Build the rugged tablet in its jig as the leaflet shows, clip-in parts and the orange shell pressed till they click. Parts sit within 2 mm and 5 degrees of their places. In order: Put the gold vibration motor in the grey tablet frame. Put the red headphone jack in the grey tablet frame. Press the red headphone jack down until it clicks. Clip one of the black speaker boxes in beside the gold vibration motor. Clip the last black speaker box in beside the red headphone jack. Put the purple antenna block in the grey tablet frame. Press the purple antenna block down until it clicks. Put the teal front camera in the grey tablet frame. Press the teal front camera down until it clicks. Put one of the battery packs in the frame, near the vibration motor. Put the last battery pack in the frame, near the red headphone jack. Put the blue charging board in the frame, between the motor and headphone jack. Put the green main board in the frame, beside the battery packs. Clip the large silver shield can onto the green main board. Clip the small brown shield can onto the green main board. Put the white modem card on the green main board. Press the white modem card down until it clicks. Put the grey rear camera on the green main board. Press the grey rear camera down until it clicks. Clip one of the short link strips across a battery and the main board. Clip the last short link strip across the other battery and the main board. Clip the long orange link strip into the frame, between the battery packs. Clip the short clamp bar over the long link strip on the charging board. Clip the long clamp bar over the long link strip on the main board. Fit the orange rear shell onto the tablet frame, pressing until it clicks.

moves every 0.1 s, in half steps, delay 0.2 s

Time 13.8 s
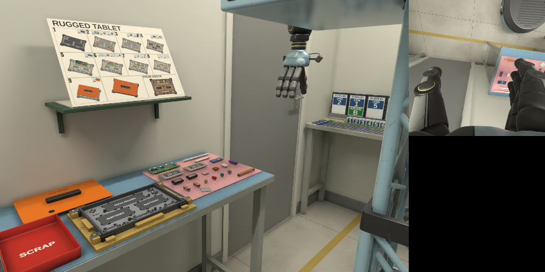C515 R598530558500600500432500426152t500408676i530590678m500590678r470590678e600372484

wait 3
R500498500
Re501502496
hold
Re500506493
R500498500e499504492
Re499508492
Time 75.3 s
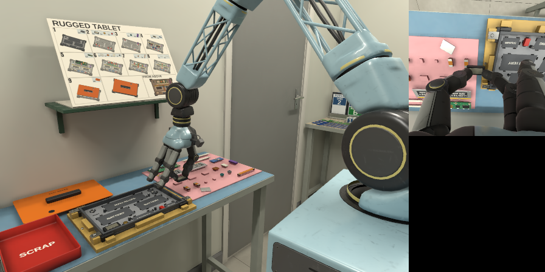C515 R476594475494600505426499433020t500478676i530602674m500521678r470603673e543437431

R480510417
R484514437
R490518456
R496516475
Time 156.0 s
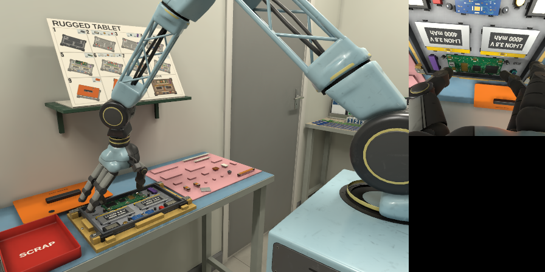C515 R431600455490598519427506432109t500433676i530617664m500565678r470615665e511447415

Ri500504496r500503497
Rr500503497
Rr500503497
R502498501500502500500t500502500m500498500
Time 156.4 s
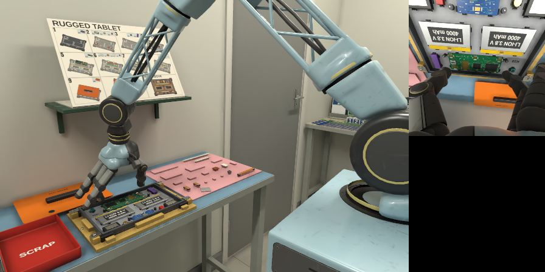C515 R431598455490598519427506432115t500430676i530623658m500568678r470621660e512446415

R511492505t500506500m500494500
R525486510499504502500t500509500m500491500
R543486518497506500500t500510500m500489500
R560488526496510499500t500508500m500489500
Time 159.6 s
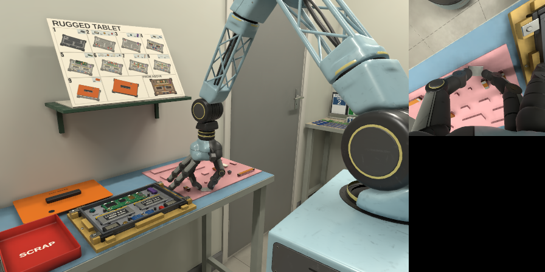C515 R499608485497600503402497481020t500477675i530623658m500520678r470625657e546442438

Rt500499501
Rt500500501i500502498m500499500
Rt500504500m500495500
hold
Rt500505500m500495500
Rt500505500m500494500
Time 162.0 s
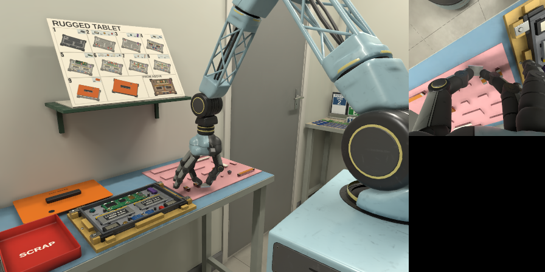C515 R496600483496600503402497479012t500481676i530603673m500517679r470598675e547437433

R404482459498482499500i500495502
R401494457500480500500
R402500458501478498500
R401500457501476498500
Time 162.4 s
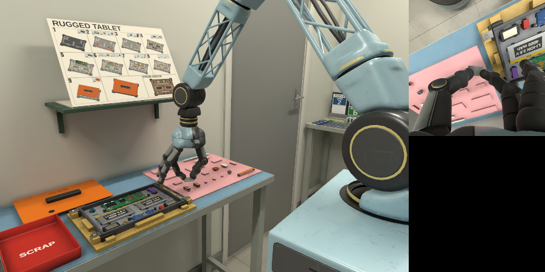C515 R481594477497600502404497470012t500481676i530599674m500517679r470595676e542437430

R401500457500476500500
R402500458502476501500
R404502456502478501500
R399500455500478500500
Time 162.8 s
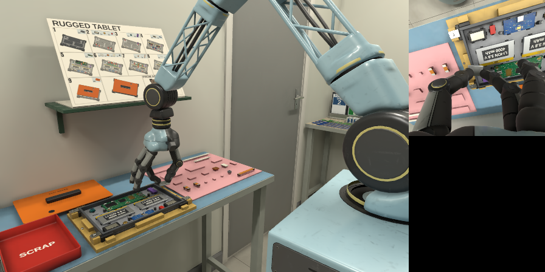C515 R460594468497600502411499455012t500481676i530595676m500517679r470595677e532441428

R402502455500478500500
R404504459502480501500
R415510461502484501500
R427514468500488500500
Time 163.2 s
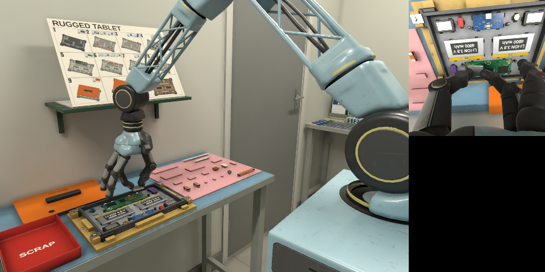C515 R440594458498600502419499441012t500481676i530595676m500517679r470595677e521447427

R449518479499492502500
R469518485
R485512494500498503500
hold
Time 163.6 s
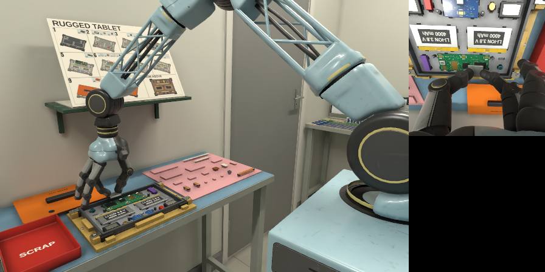C515 R424597451498600502425499433012t500481676i530595676m500517679r470595677e511454426

hold
hold
hold
Ri500506497r500506497
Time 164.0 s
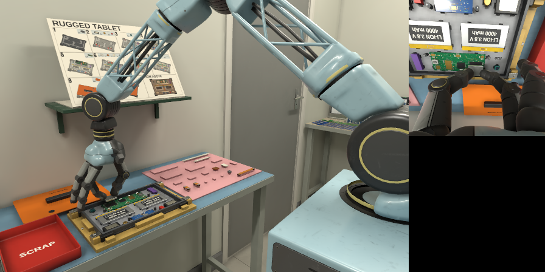C515 R422599451497600502426499433012t500481676i530595676m500517679r470595677e510455426

hold
hold
Ri500506497r500506497
Ri500506497r500506497
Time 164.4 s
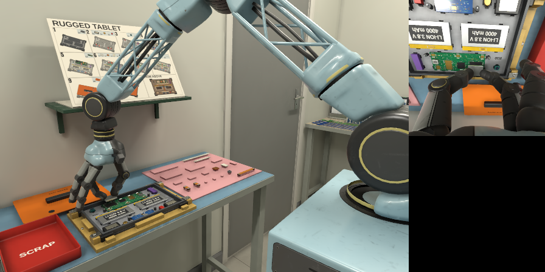C515 R422599451497600502426499433012t500481676i530600674m500517679r470599674e510455426

Ri500506497r500506497
Ri500505497r500505497
Ri500505497r500505497
hold
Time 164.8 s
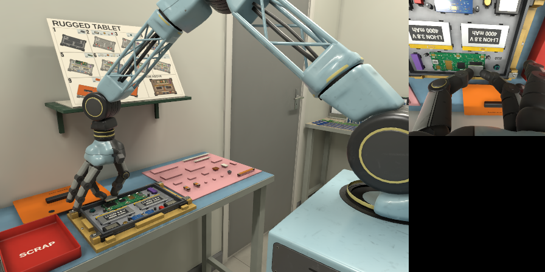C515 R422599451497600502426499433012t500481676i530606670m500517679r470606671e510455426

hold
R501506498501500498500
R501512498
R500518497
R501518498
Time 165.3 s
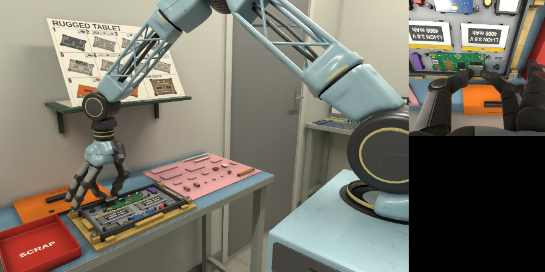C515 R422599451497600502426499433012t500481676i530610668m500517679r470610669e509455426

R501516498
R500514500
R500514500
R502516501
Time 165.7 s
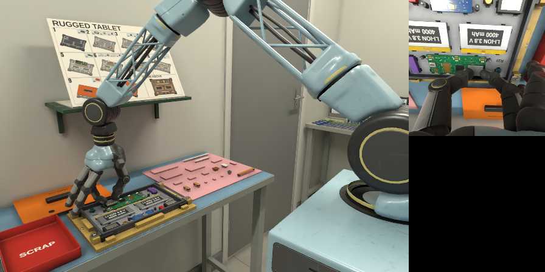C515 R422603450497600502426500433012t500481676i530610668m500517679r470610669e508457426

R502524501t500506498i500505496m500489496r500505496
R502532501
R502532501i500505496r500505496
R502528501i500505496r500505496
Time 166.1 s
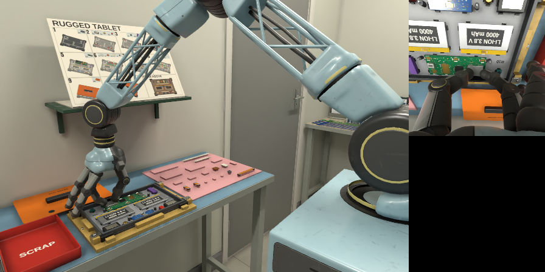C515 R422604450497600503426499433012t500481676i530611667m500517678r470611668e507458426

R502518501i500505496r500505496
R502508501t500504499i500505496m500493498r500505496
R502500501
R502492501
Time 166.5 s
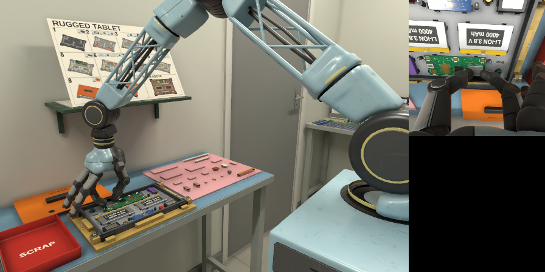C515 R422604450497600503426500433013t500481676i530618662m500517678r470618662e507458426

R502482501i500502499r500504497
R502474501
R500480500i500502498r500503497
Ri500504497r500503497
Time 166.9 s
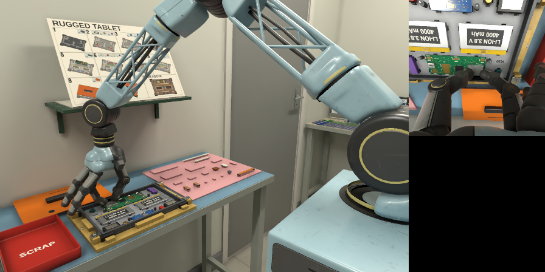C515 R422602450497600502426500433005t500483675i530622659m500512676r470622659e508456426

hold
Ri500502498r500501500
R502498501t500497501i500499501m500507502
R508488506r500499501
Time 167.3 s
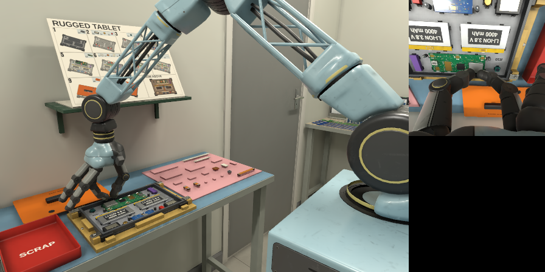C515 R422600450497600502426500433002t500484675i530626656m500510676r470625656e509456425

R515476513t500497501m500506502
R531472529
R545478544
R563486560
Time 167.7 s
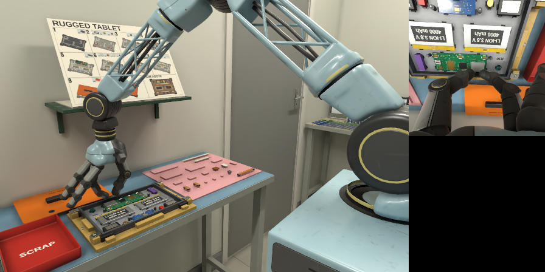C515 R424597452497600502426500433011t500482676i530625657m500516678r470624657e512453426

R573490567
R577496572
R576500573
R577500574
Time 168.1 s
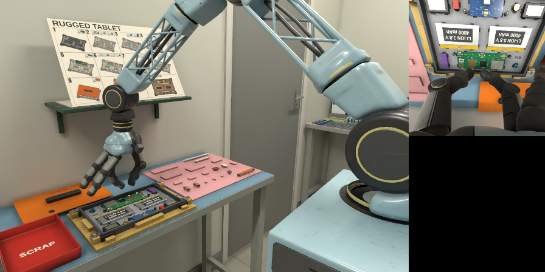C515 R436594463497600502426500433012t500481676i530625657m500517678r470625657e520450430

R578500573500500497500
R579500571
R578500570
R579498571
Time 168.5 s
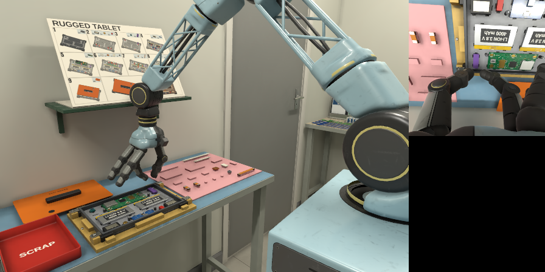C515 R452594478497600502426500433012t500481676i530625657m500517678r470625657e530448436

R578498573
R578500573
R578500573
R579500571
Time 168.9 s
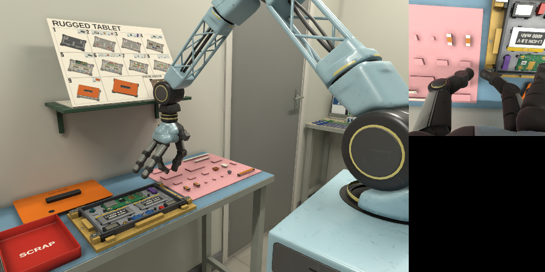C515 R468594493498600502426500433012t500481676i530625657m500517678r470625657e540447442

R579500571
R577500572500502500500
R577502572
R576502573
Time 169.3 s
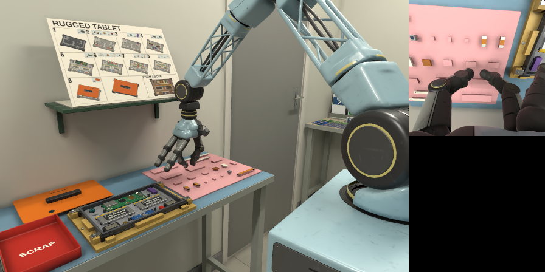C515 R485594508498600502426500433012t500481676i530625657m500517678r470625657e550448448

R573504574
R564508565
R554514555
R537516541
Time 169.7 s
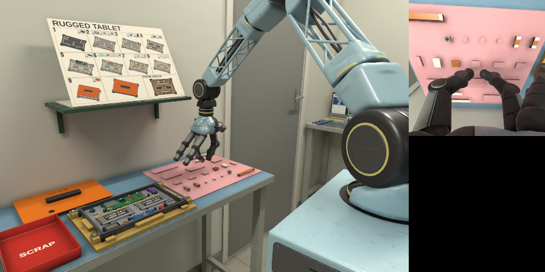C515 R503594526498600502426500433012t500481676i530625657m500517678r470625657e561453456

R523520526
R511514513
hold
hold
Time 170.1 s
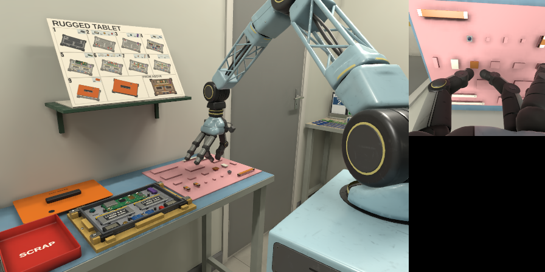C515 R510598533498600502426500433012t500481676i530625657m500517678r470625657e564456460

hold
R500510500
R501520498503498500500
R500530497
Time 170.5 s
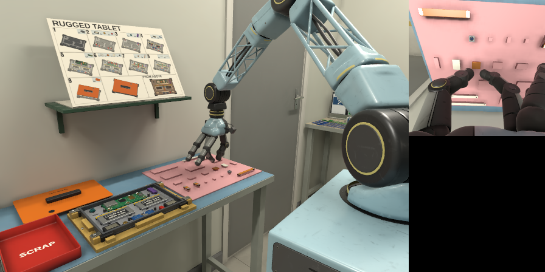C515 R510598534498600502426500433012t500481676i530625657m500517678r470625657e564456460

R500532497502498501500
R502528501
R502518501
R500508500
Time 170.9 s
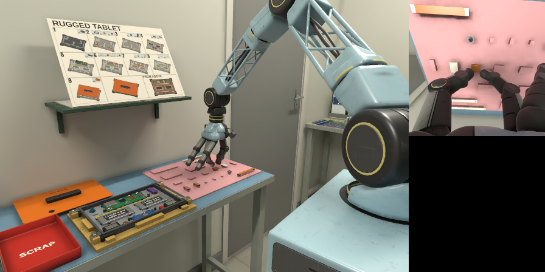C515 R510605533498600503426500432012t500481676i530625657m500517678r470625657e563459462

hold
hold
Rt500499500
Rt500501500m500499500
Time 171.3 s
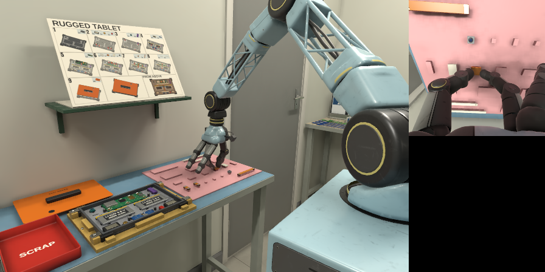C515 R510606533498600503426501432012t500481676i530625657m500517678r470625657e563459462

Rt500505500m500495500
hold
Rm500495500
Rt500505500m500501500
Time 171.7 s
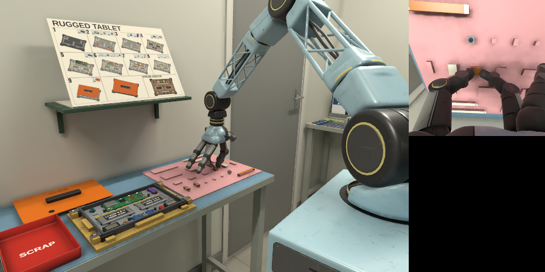C515 R510606533498600503426501432008t500483676i530625657m500515678r470625657e563459462

Rt500505500
Rt500505500
Rt500501499m500496499
Rt500503498i500496503m500491497r500496503
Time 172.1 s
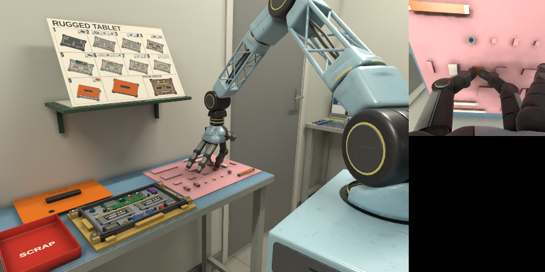C515 R510606534498600503426501432003t500488676i530625657m500514678r470625657e563459462

Rt500505497i500493506m500487495r500493506
Rt500506497i500493506m500487495r500492506
Ri500492506r500492506
Ri500492506r500492506
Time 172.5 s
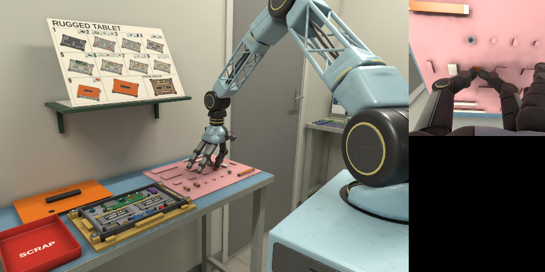C515 R510606533498600503426501432001t500488675i530620661m500513678r470620661e563459462

Ri500492506r500492505
Ri500492505r500492505
R500500500i500492505r500492505
R500496500i500492505r500492505
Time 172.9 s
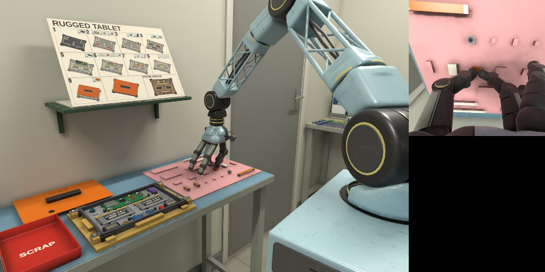C515 R510606533498600503426500432001t500488675i530611668m500513678r470610668e563459462

R500482500i500492504r500492504
R496466495r500492504
R481454482i500496502r500493504
R462454463i500495502
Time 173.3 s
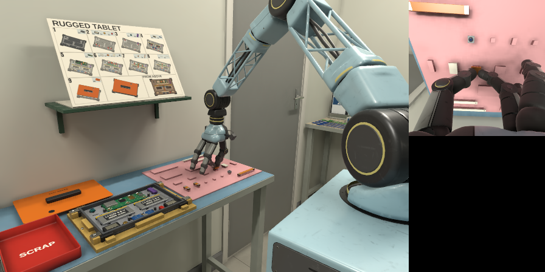C515 R510604533498600503426500432001t500488675i530601674m500512678r470600673e563459462

R441464446
R427476433
R420488426
R420496423
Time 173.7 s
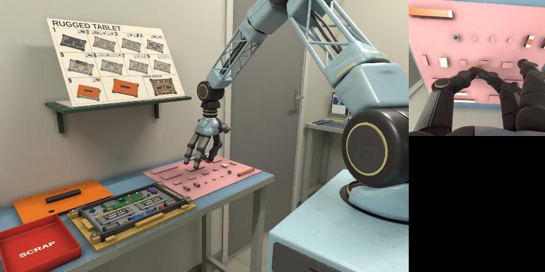C515 R501595525497600504426501432001t500488676i530595676m500512678r470595676e560452456

R421500422
R420500423
R420500423497500500500
R421500424
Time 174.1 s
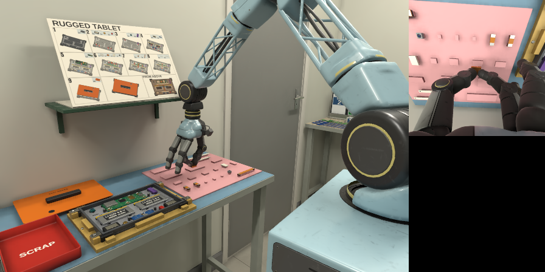C515 R484594509498600504426501432001t500488676i530595676m500512678r470595676e550449449

R420500426
R420500423
R420500423
R421500424
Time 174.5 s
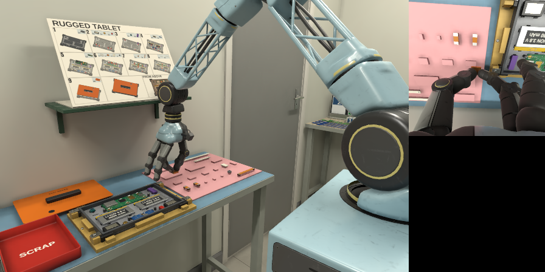C515 R465594491498600503426500432001t500488676i530595676m500512678r470595677e538448441

R421500424
R421500424
R420502426
R422504427
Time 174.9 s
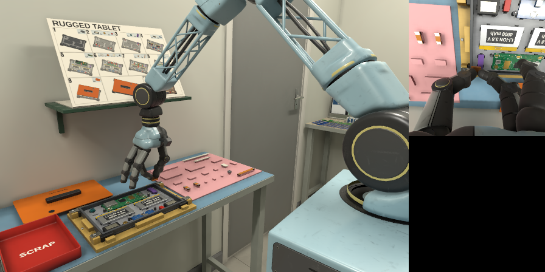C515 R448594475498600503426500432001t500488676i530595676m500512678r470595677e527448435

R430510433
R440512443
R459518458
R472520473
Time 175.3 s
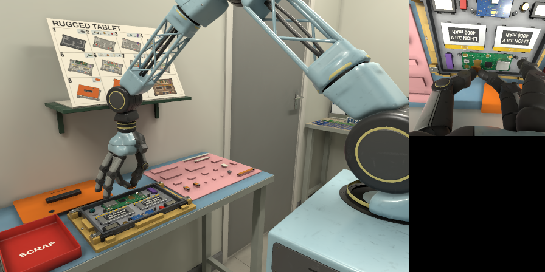C515 R435596462498600502426500432001t500488676i530595676m500512678r470595677e519450430

R486512488
hold
hold
R502500501
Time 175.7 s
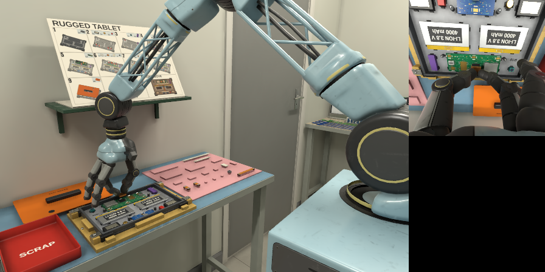C515 R429599457498600502426500432001t500488676i530595676m500512678r470595677e513453428

Ri500506497r500506497
hold
Ri500506497r500506497
Ri500506497r500506497
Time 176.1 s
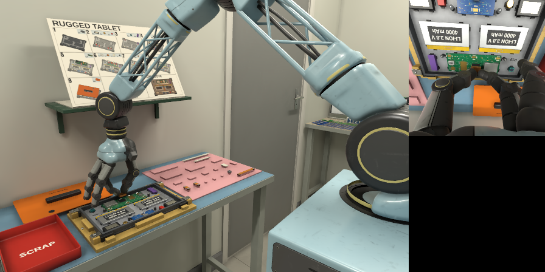C515 R430599457497600502426500432001t500488676i530599674m500512678r470599675e514453428

Ri500506497r500506497
Ri500506497r500506497
Ri500505497r500505497
Ri500505497r500505497
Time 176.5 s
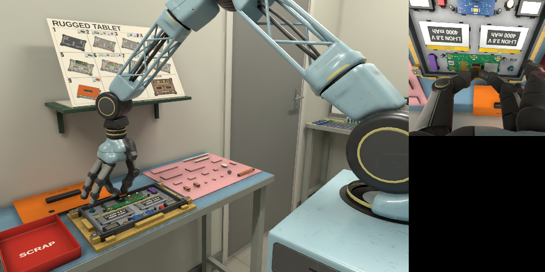C515 R430599457497600502426500432001t500488676i530604671m500512678r470605672e514453428

hold
hold
R500506500
R500512500
R500516500499500502500
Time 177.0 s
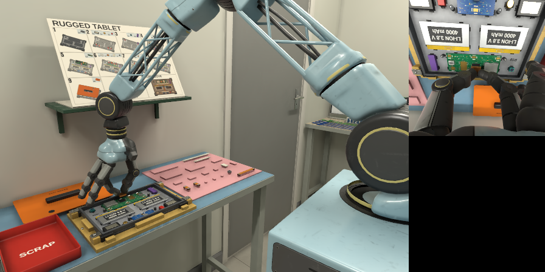C515 R430599457497600502426500432001t500488676i530610668m500512678r470611668e514453428

R501516498
R503514500
R500512500
R500512500
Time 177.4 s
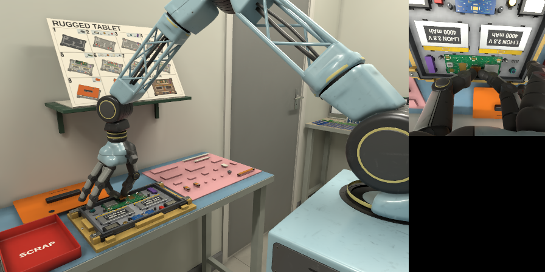C515 R430602457497600502426499432001t500488676i530610668m500512678r470611668e513455429

R500514500
R500522500
R500530500i500505496m500492497r500505497
R501530498
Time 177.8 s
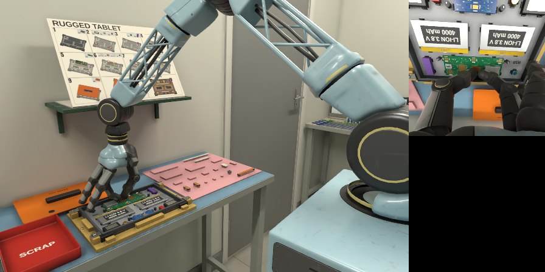C515 R430604457496600502426499432001t500487675i530610668m500512678r470611668e512456430

R500528500i500505496
R500518500i500505496r500503497
R500506500t500504499i500505496r500503498
R500498500i500505496m500495499r500504497
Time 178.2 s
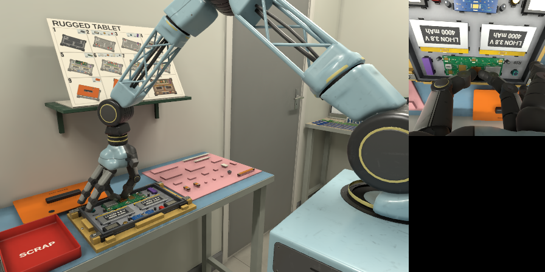C515 R430604457496600502426499432002t500487675i530614665m500512677r470615665e512456430

R500492500
R500482500r500502498
R500472500
R501478498i500501499
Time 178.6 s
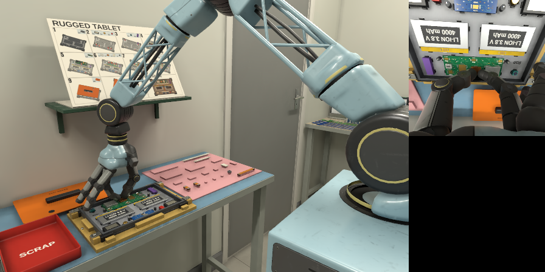C515 R430604457497600502426499432001t500487675i530620660m500512678r470619662e512456430

Rr500502498
R500502500r500502498
Rr500502498
R502498501t500495501i500502499m500504501r500511490
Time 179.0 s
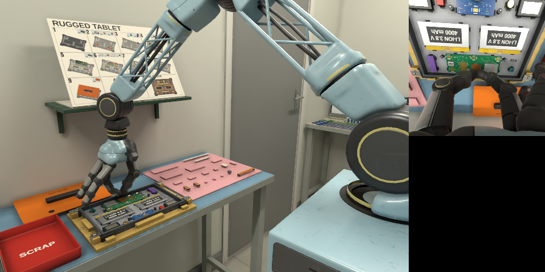C515 R430600457497600502426499432000t500489675i530621659m500510677r470616664e514453429

R507488507500502500500t500492501m500507501
R517476514500506500500t500489501i500502499m500509501
R532472530498512499500i500502499r500508493
R548476546498518499500t500495500r500505496
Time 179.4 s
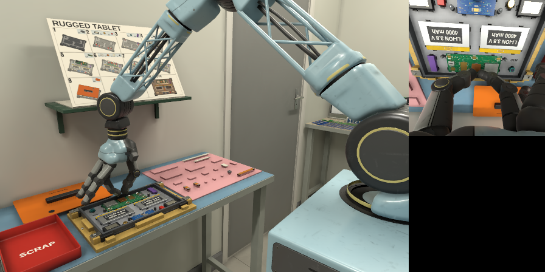C515 R430599458497600502426499433003t500486675i530623658m500513678r470619662e514453429

R564486562498524499500t500498500r500504496
R575492568500530500500m500501500r500501499
R580496574500536500500
R582498575498538499500
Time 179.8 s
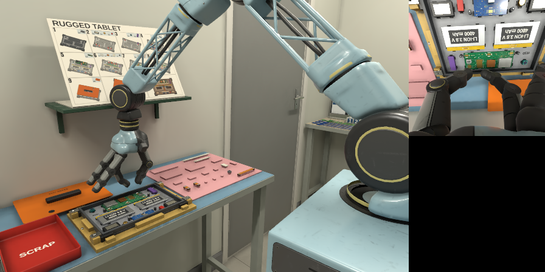C515 R440594466497600502418499442017t500478676i530624658m500519678r470624657e521449430

R582500575497542500500
R582500575498544499500
R583500573498546499500
R581500572498546499500
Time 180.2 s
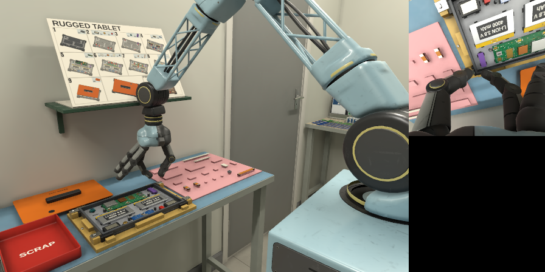C515 R456594482497600501406498467018t500478676i530624658m500520678r470625657e529447434

R583500573500546500500
R581500572500546500500
R581500572500548497500
R583500573500548497500
